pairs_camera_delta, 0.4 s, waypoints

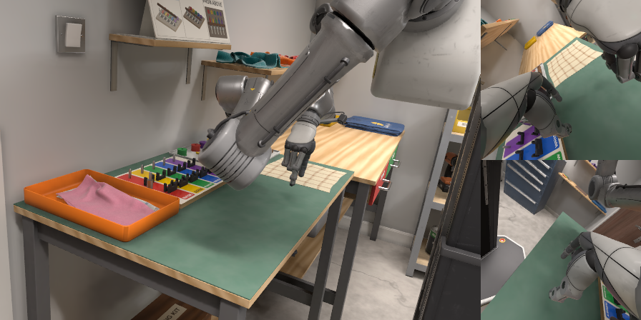R 158 45 1101, -11 95 29, -45 21 -87, 48, tips 11 7 134, 16 95 135, 7 48 80, -11 43 72. L 20 1 1161, -11 95 29, -45 21 -87, 34, tips 13 -15 134, 16 -85 136, 7 -47 80, -11 -43 71. Base. Camera 434, 11 -95 -29

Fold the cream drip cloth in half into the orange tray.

R: position x=+11 y=+2 z=+15 rotation rx=+0.1 ry=+0.0 rz=-0.2 grip=+1 thumb thumb_x=+0 thumb_y=+0 thumb_z=+0 index index_x=+0 index_y=+0 index_z=+0 middle middle_x=+0 middle_y=+0 middle_z=-1 ring ring_x=+0 ring_y=+0 ring_z=+0 | L: position x=+10 y=+1 z=+14 rotation rx=+0.1 ry=+0.1 rz=-0.1 grip=+4 thumb thumb_x=+0 thumb_y=+2 thumb_z=+0 index index_x=+0 index_y=-4 index_z=+0 middle middle_x=+0 middle_y=+0 middle_z=+1 ring ring_x=+0 ring_y=+0 ring_z=+1 | base forward=+0 left=+0 turn_left=+0.0
